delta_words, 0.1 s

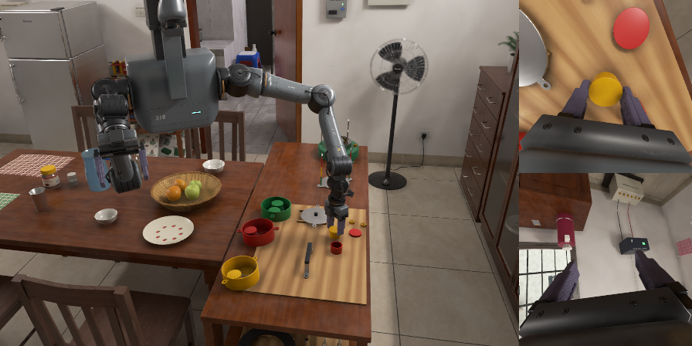R -355 523 1008, 24 62 -75, 95 0 31, 94. L 277 1084 1575, 0 100 0, 52 0 -85, 52. Base. Camera 1144, -2 46 89, 100 3 0

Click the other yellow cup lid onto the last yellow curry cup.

R right 1 up 1 tipaway 0 L left 10 up 44 near 7 close 10 B500500500
